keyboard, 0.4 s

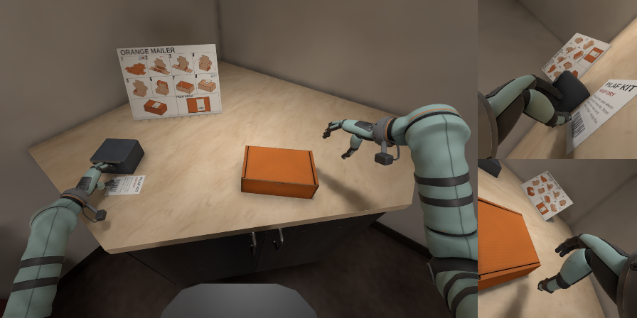R 273 360 378, -13 97 22, -48 -25 84, 63, tips 12 1 105, 17 77 105, 3 77 105. L -432 500 378, 2 73 68, -1 68 -73, 28, tips 13 -18 105, 17 -60 105, 3 -57 105. Base. Head 0 45. Camera 533, 0 74 67, 100 0 0

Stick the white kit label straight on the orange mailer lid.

R> f1 w1 L> d13 r4 s24 k1 z5 middle 0 -2 0
